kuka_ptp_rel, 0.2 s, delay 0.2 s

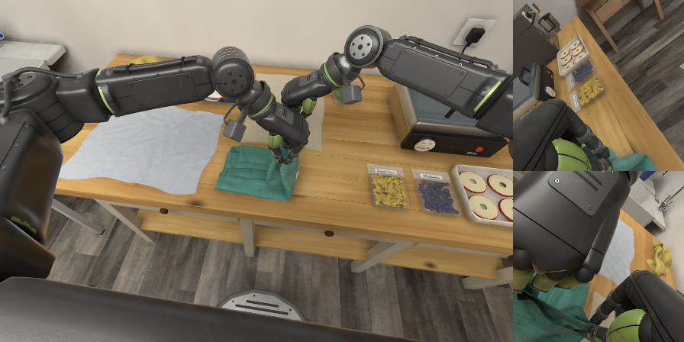R joints 87 26 -90 77 111 -57 -42, 541 -21 999, 0 0 -100, 8 100 0, 0, tips 14 42 124, 16 56 125, 6 45 63, -10 43 56, -22 42 51. L joints 80 32 -84 104 95 -58 -21, 427 -9 999, -1 -1 -100, -2 100 -1, 0, tips 15 -37 125, 17 -51 125, 6 -45 63, -11 -43 56, -22 -42 51. Torso joints 473. Base. Head 8 56. Camera 107 10 1429, 54 8 -83, 14 -99 0

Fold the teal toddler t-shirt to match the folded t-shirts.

R: GRIP(0.2)
